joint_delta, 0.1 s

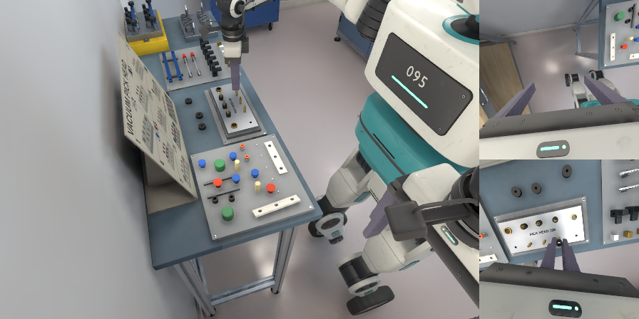R joints 106 87 -106 112 -89 90 -136, 366 -445 65, 0 0 -100, -34 -94 0, 15. L joints 143 61 -114 119 -58 99 -125, 339 275 249, 0 0 -100, 0 -100 0, 128. Torso joints 359. Base. Camera 568 323 653, -16 -60 -78, -95 30 -4

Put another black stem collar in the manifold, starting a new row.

R494500497500496492500494 B500500500
